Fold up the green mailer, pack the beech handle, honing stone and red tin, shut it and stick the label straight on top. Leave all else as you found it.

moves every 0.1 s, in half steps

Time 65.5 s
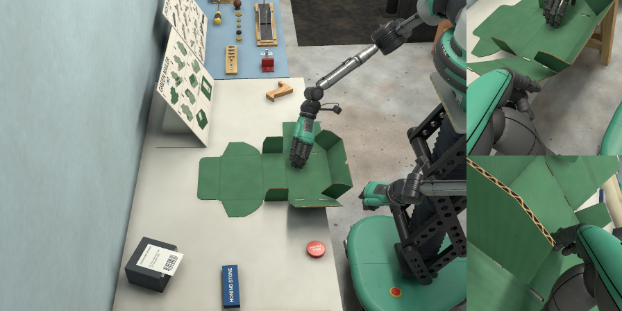C543 R547816584465594498500498400096t514485621i521606624m504606625r487607622l472604602e628738646 L598788498523595522581494442071t515512623i515395624m506457578r490460567l479462565e657690432

Lm500500496
L492500503500502500500t500499500i500502500l500499496
L473484525502520511500t500494501i500507501
L448464551503542527500t500488501i500511501
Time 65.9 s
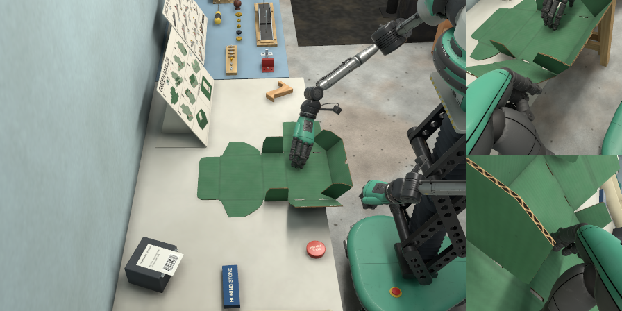C543 R547816584465593498501498400096t514485621i521606624m504606625r487607622l472604602e628738646 L596786500521596521578497438066t515510624i515401626m506457574r490460566l478461560e657692432

L430458565502552535500t500485501i500509500
Rt505506501 L420462565500552536500t500487500i500506499
L414470559499548534500t500488500i500508499
L409478555498544533500t500487500i500510500
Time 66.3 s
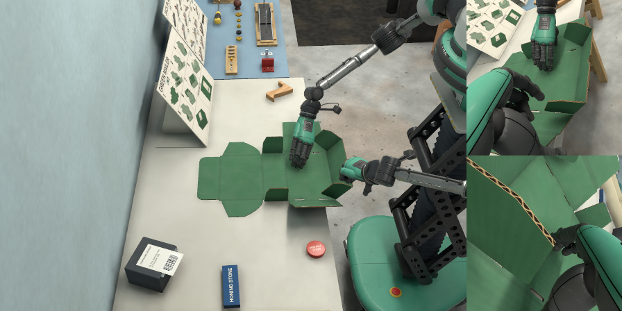C543 R547816584465593498501498400096t514485621i521606624m504606625r487607622l472604602e628738646 L580778514502599517548514413043t515492624i515412626m506457574r490460566l478461560e652710437

Ri503485504 L402488551495540532500t500488500i500511500
L391498546492538534500t500499500i500505500
Rt505507502 L371508545485538536500t501489498i501513498m500500498r500499498l501500499
L351518543479538540500t500499500i500503500m501500500r499500500l501500500
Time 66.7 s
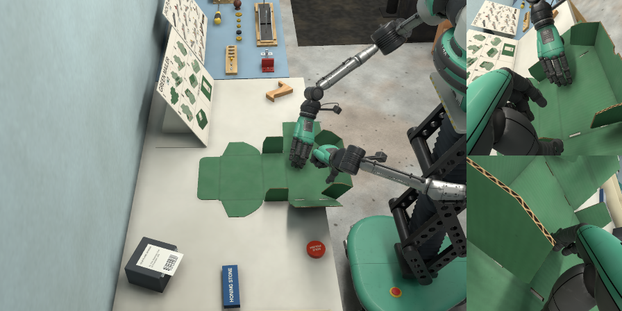C543 R547816584465593498500498400096t514485621i521606624m504606625r487607622l472604602e628738646 L556777524482598513516516403027t515482624i515424625m506457574r490460566l479461560e636725451

L351524539477534537500t500498500i500502500m500500501
L365528532477528534500t501491499i501511499m500500499r500500499l500500499
L406528521482518524500t500501500i500501500m499500500r500499500l500501500
L449530510490508514500t499502500
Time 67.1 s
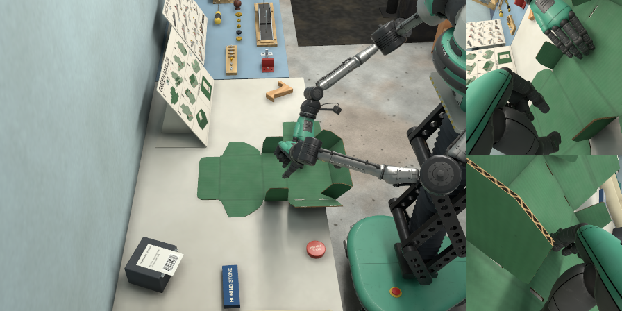C543 R547816584465594498500498400096t514485621i521606624m504606625r487607622l472604602e628738646 L529782531462592505492502400015t516475624i516433625m506457573r490460565l479461559e617728470

L478530500m500500501r500500501l500500501
L492528498i499498500
L494530499
L494534499
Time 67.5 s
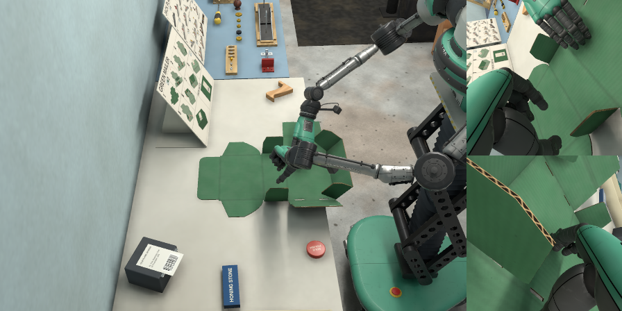C543 R547816584465593498500498400096t514485621i521606624m504606625r487607622l472604602e628738646 L527788531459591504491501400023t515480624i515427625m506457574r490460566l478461560e616729474

L494536499
L493538500
L490542499
Ri502486503 L488544501
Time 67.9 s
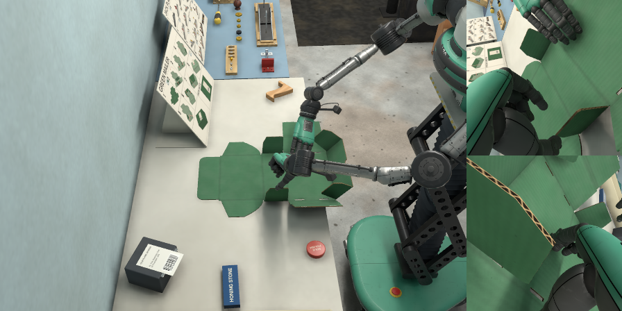C543 R547816584465593498500498400096t514485621i521606624m504606625r487607622l472604602e628738646 L526795531460591504491501400023t515480624i515427625m506457574r490460566l478461560e615731477

L487548499
Rt504506501 L486550500
L488536501
hold
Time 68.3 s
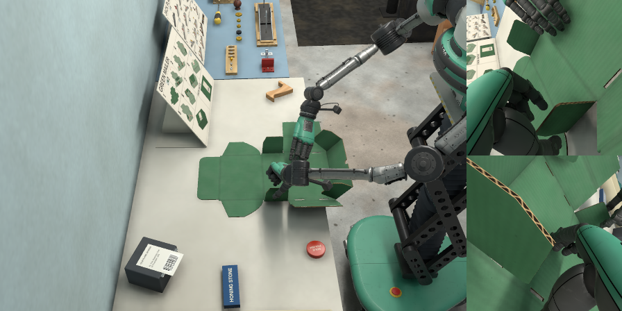C543 R547816584465594498500498400096t514485621i521606624m504606625r487607622l472604602e628738646 L524804531460591504492501400023t515480624i515427625m506457574r490460566l479461560e613732484

Ri502485504
hold
hold
hold
Rt505507502 L496504501
